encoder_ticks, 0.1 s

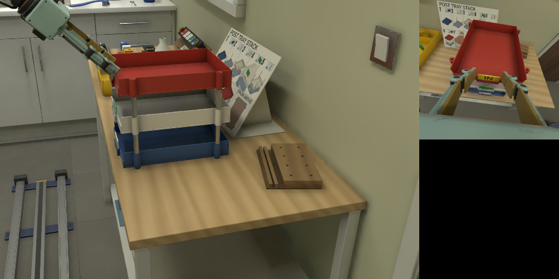R joints 4 46 69 130 -68 105, 982 -312 277, 3 -71 -70, -100 -4 0, 81. Torso joints 33. Base. Camera -306 -256 668, 86 -24 -44, -26 -97 2
2097,2575,2836,3529,1276,3239,81,33,0,0,2048

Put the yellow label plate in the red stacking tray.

2098,2574,2835,3530,1276,3238,81,33,0,0,2048
